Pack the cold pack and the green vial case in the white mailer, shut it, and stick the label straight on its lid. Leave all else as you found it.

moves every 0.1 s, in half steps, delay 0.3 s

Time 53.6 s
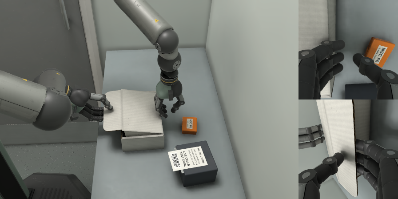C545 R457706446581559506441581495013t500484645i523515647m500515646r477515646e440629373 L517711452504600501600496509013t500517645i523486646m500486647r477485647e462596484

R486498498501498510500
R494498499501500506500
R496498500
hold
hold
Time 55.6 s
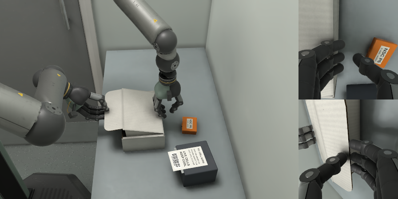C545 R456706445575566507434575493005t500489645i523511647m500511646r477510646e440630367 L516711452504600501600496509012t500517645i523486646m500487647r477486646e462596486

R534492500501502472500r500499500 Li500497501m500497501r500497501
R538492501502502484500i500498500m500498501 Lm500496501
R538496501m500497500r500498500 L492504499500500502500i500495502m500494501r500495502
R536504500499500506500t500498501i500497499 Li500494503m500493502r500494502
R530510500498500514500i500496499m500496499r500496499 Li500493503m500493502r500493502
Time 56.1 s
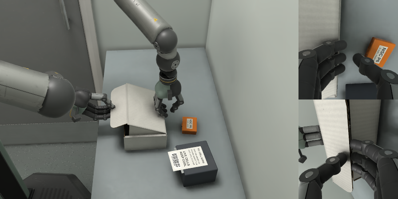C545 R463704446588546509454589496005t500489644i523512647m500512647r477512647e443623380 L516710452504600501599496509009t500517645i523489645m500489645r477489645e462595486

R526512499498500518500t500499502m500496499 Li500493503m500492503r500492503
R520510498498500518500i500497499r500498499 Li500493502r500493502
R516504500498500514500i500500499m500500499r500501500 L492506497i500493502r500494502
R512502499t500496502i500501500m500501500r500501500
R508500499500500504500
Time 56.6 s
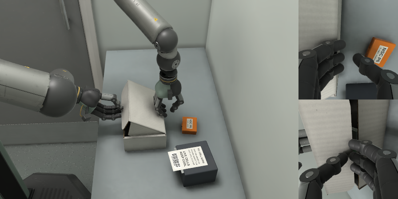C545 R469706447583554508446584495001t500491644i523509647m500509647r477509647e445621377 L516710452503600501600497509013t500517645i523487647m500486646r477486646e462595485

hold
Rt500495502m500501500
hold
L490506499
R502500498500502500500t500494502 L484498498500500504500
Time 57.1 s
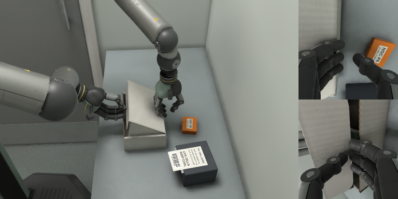C545 R471707447580559508441581494002t500490645i523510647m500510647r477510647e445621374 L516710452503600501600497509013t500517645i523486647m500485646r477486647e462595485

R504500500 L478492497499500508500
R506500501 L476486495499500506500i500494501m500495502
Rt500494501 L474486497
R502498498 L476488499
L478492499m500497501
L482496498i500497501r500498501e502494502
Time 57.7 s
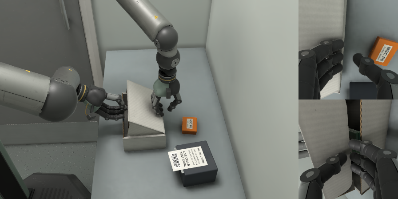C545 R472707447580559507441581495004t500489645i523510647m500510647r477510647e445622375 L513707451500600500600500509015t500517645i523483647m500484647r477483647e463593488

L482498498i500498501m500498501e502494500
L482500498500500500500r500498501
R498498500 L482504498500500498500i500498501m500498500r500498500
R494498499 L480508498500500496500
R488498499 L478510499500500496500
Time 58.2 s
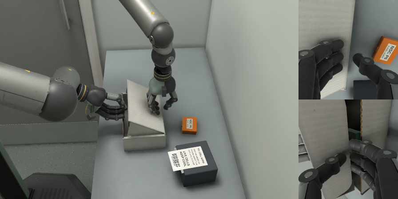C545 R472707447580559507441581495005t500488644i523510647m500510647r477510647e445622374 L509706451500600500600500510014t500517645i523485647m500485647r477485647e463591491

R480498498t500496502 L478514499500500496500m500495501
R472496495 L480516500500500496500
R465492494 L480518500500502496500i500493502m500493502
R458490495 L482520500500502496500r500494503
R454486496t500501500 L488518501500500496500i500493503
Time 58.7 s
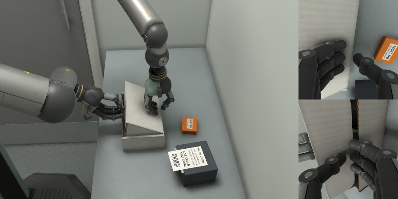C545 R468707447580559507441581494005t500487645i523510647m500510647r477510647e444623374 L507706451505600500599495510011t500517645i523488645m500488645r477488645e462591494

R456482497t500503499 L488512501
R464480496 L474496499i500493503m500494503
R474478495 L456480499r500494502
R484484498 L444476497m500498501
L436482494i500503499m500503499r500502499
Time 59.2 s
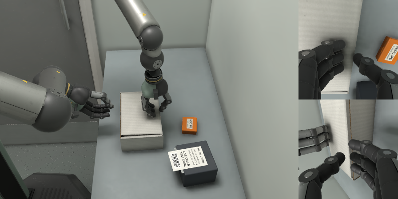C545 R457703446580559507441581494006t500487646i523510647m500510647r477510647e441628371 L503708450507600501599493509016t500517645i523484647m500483647r477485647e462591497

L444498493i500505498m500505498
L458510495500500498500r500504499
L476518497i500503499
L490520499
L496516498
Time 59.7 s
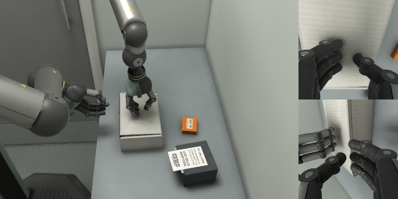C545 R455701446580559507441581494005t500487645i523510647m500510647r477510647e440629370 L490706450508600501599492509015t500517645i523484647m500484647r477484647e461589503

hold
L498496500500500498500
L500486500r500499500
L506468499
L508456499
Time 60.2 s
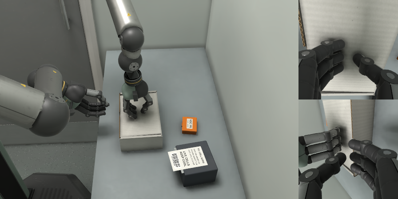C545 R455701446580559507441581494005t500487645i523510647m500510647r477510647e440629370 L488709449508600501599492509013t500517645i523486647m500485647r477486647e460592503

L504468499
Le502490496
hold
hold
hold
